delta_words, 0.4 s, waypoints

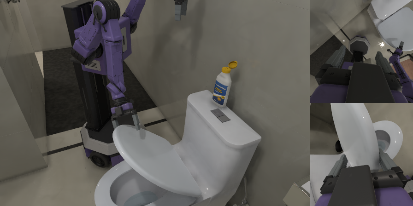R -123 718 740, 28 74 -62, -92 40 6, 94. L 131 299 1136, 0 100 0, -37 0 -93, 94. Camera 1428, 0 60 80, 100 -1 0

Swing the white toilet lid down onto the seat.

R left 59 down 111 near 12 tipaway 6 cw 11 tipright 11 L right 12 down 7 near 12 tipnear 3 cw 2 tipright 4
